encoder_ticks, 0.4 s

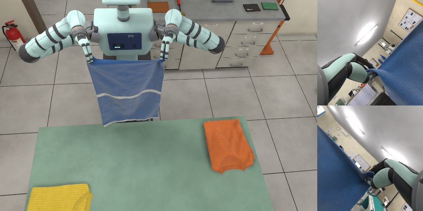R joints 82 66 -18 139 94 -115 103, 372 -140 1512, 69 19 -70, 67 18 72, 0, tips 14 38 102, 17 48 105, 6 48 105. L joints 74 73 -11 139 95 -106 95, 372 175 1513, 70 -18 -69, -67 18 -72, 0, tips 13 -38 102, 19 -51 106, 3 -44 103. Torso joints 422. Base. Camera 1040 46 2289, -48 10 -87, 9 99 6
2981,2799,1841,3631,3123,734,3224,0,14,38,102,17,48,105,6,48,105,2895,2883,1926,3630,3125,838,3129,0,13,-38,102,19,-51,106,3,-44,103,422,0,0,2048

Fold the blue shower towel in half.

2973,2796,1846,3640,3137,721,3235,0,17,66,84,17,25,92,4,36,98,2887,2890,1928,3639,3135,839,3134,0,18,-67,82,16,-25,92,4,-36,98,422,0,0,2048
